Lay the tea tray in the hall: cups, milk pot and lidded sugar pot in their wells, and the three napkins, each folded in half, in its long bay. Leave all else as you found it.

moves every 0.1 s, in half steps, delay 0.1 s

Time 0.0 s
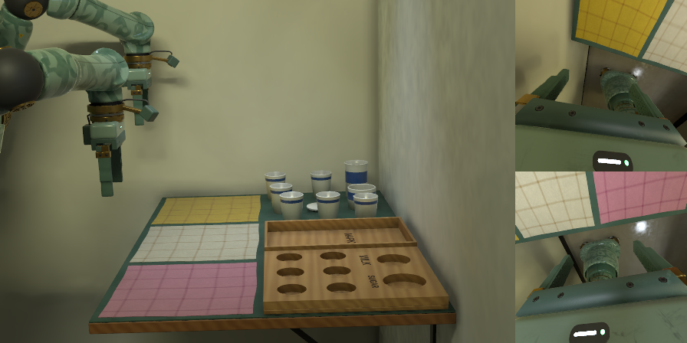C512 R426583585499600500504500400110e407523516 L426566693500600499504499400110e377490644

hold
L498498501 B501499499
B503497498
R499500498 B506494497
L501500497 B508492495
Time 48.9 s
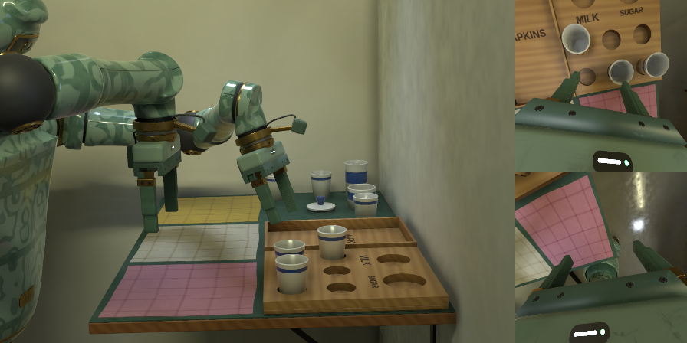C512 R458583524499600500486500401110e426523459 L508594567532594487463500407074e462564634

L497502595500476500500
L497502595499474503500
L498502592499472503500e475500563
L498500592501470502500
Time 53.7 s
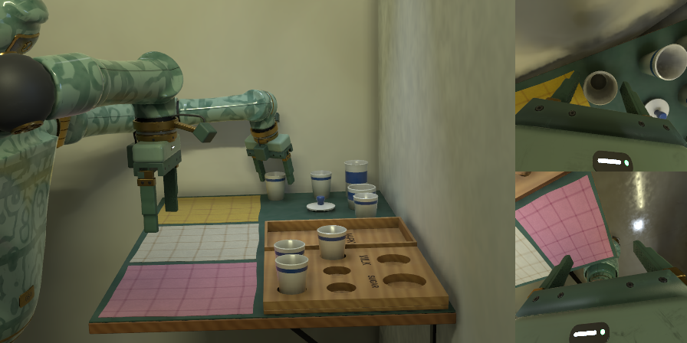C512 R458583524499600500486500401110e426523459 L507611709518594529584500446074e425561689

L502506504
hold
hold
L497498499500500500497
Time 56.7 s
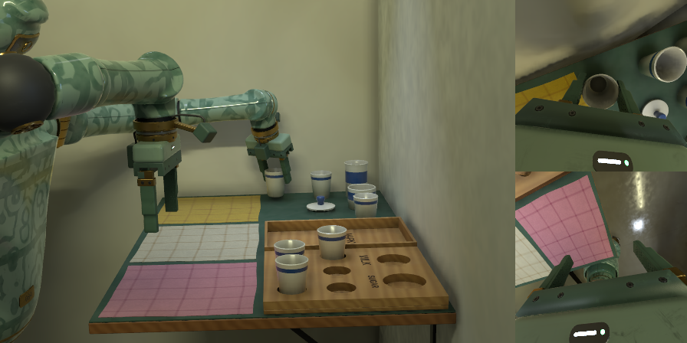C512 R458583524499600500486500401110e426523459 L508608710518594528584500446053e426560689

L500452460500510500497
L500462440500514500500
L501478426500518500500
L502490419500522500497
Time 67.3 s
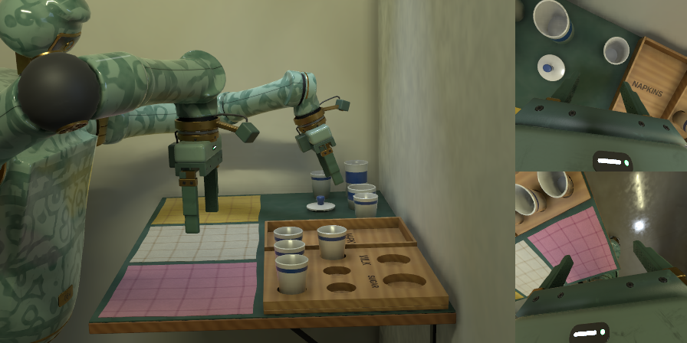C512 R476583521499600500481500402110e442523457 L541596644534594505515500401074e464561678

B517504495
B515504495
B513503496
B510502497
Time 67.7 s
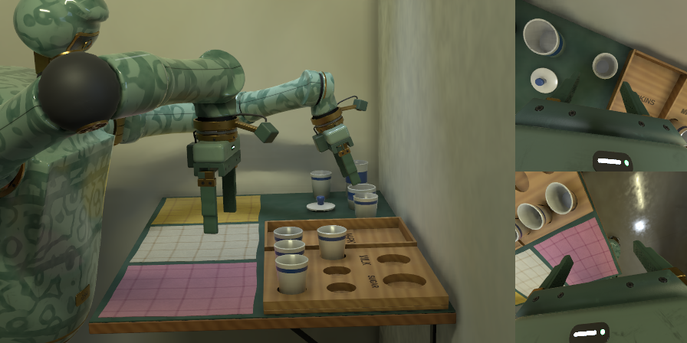C512 R483583519499600500480500402110e448523457 L550596642534594504513500401074e472561677

B507501498
hold
hold
hold
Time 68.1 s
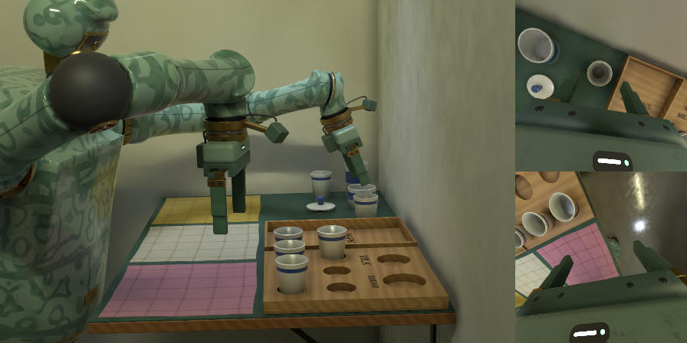C512 R485583519499600500479500402110e449523456 L553596641534594504512500401074e475561677

hold
hold
L500504500
L503512501
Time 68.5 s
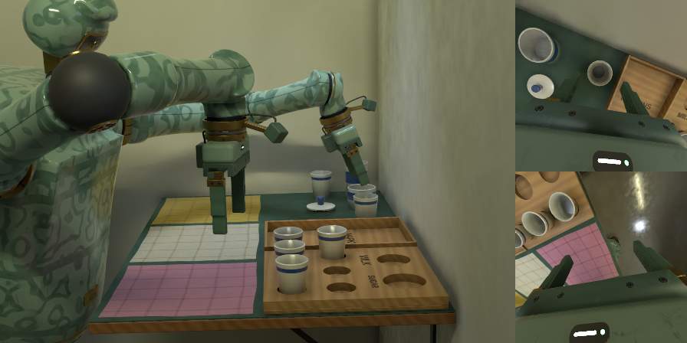C512 R485583519499600500479500402110e449523456 L552596641534594504512500401074e474561677

L508524503
L512534501
L513540503
L513542505
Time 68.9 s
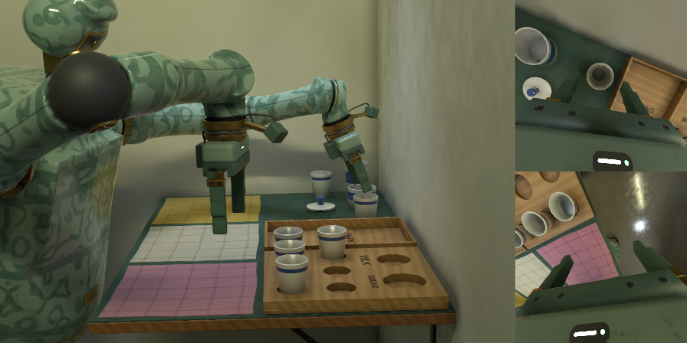C512 R485583519499600500479500402110e449523456 L554602641534594504512500401074e475564676

L514540502
L513536503500500500500
L508526503
L505518502
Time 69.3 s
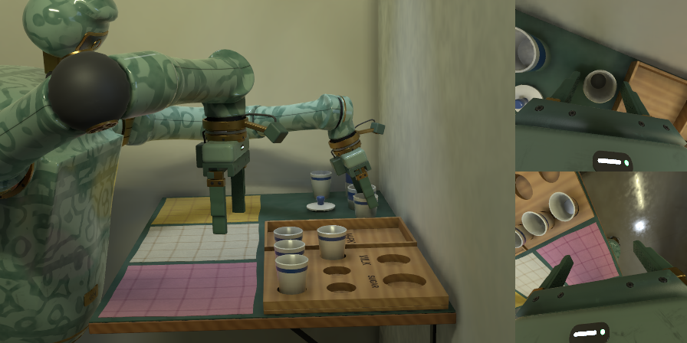C512 R485583519499600500479500402110e449523456 L557611642534594504513500401074e476567674

L502506499500500500500
L500500500
hold
hold
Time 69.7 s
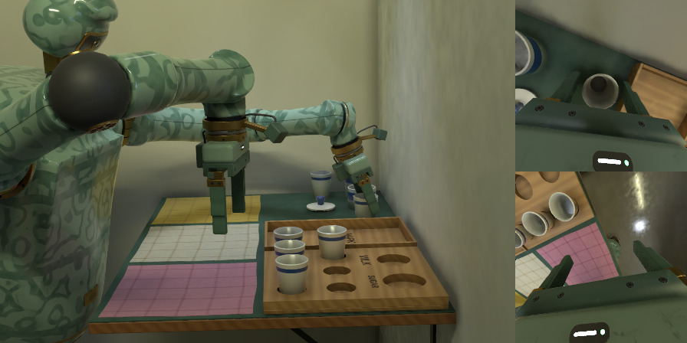C512 R485583519499600500479500402110e449523456 L558613642534594504512500401074e476567674

L497498499500500500497
L497498499500500500497
L498498501500500500497
hold
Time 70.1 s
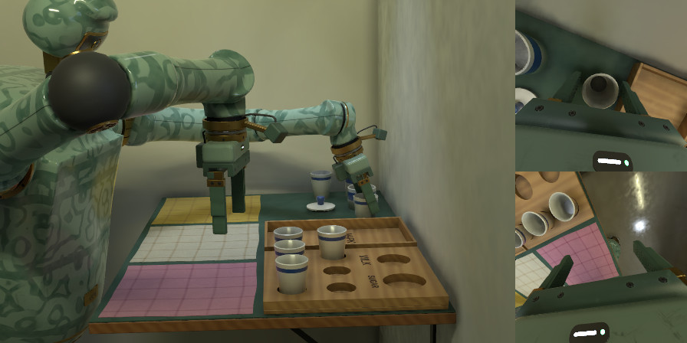C512 R485583519499600500479500402110e449523456 L558612642534594504512500401068e476567674

L500498500500500500497
hold
L500500500500500500497
hold
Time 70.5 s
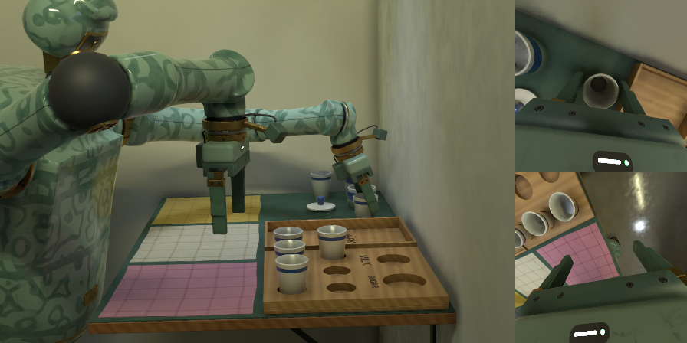C512 R485583519499600500479500402110e449523456 L558613642534594504513500401062e476567673

L497498499500500500497
L497498499
L498498501500500500497
hold
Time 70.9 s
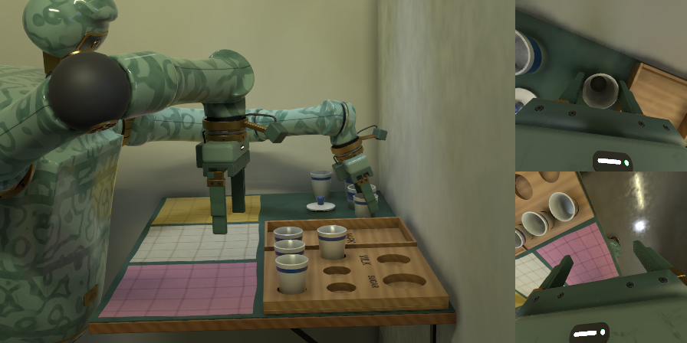C512 R485583519499600500479500402110e449523456 L558613642534594504512500401056e476567674

L500498500500500500497
hold
L500498500500500500497
hold
L497498499499500498497
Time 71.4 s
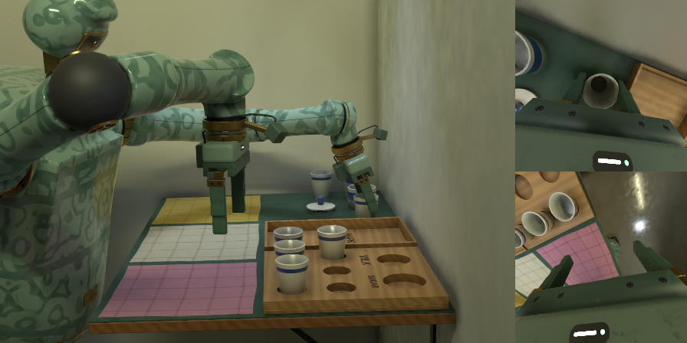C512 R485583519499600500479500402110e449523456 L558613642533594504513500401053e476567673

L497498499499500498497
L498498501500500500497
L500498500500500500497
L500498500500500500497
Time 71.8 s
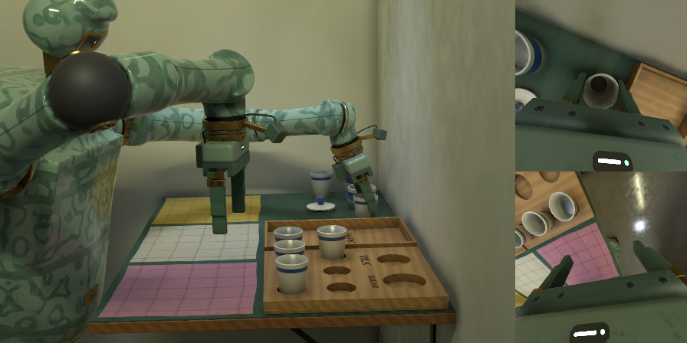C512 R485583519499600500479500402110e449523456 L558613642534594504513500401053e476567674

L498498501500500500497
L498490501500500500497
L497482499500500500497
L499466498500500500497
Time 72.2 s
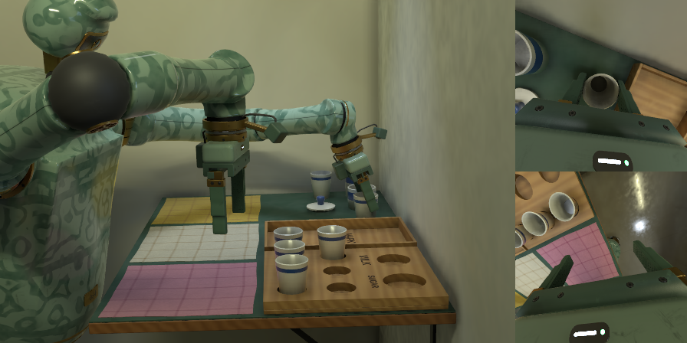C512 R485583519499600500479500402110e449523456 L558611642534594504512500401053e476567674

L498452496500502500497
L497444481500504500497
L497444462500508500497
L495458436500510500497
